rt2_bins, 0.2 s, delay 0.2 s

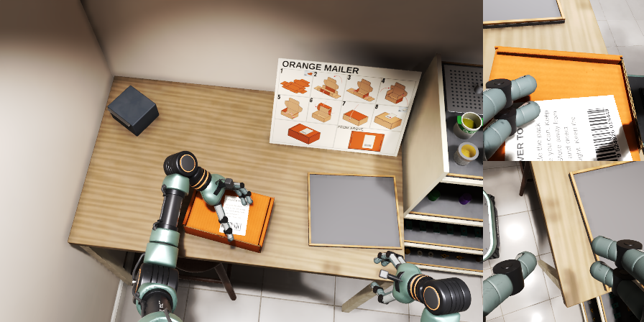R 405 -164 210, 27 39 -88, 96 -4 28, 44, tips 0 -31 146, 12 30 146, -12 30 147. L 508 221 116, -10 -75 -65, -99 4 10, 106, tips 0 94 135, 12 -30 146, -12 -27 145. Base. Camera 82 98 1398, 41 12 -91, 27 -96 0

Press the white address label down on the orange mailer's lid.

0 128 128 128 128 128 128 166 128 128 128 128 128 128 128 128 128 130 128 126 176 120 138 42 128 128 128 128 128 128 128 128 128 128 128 128
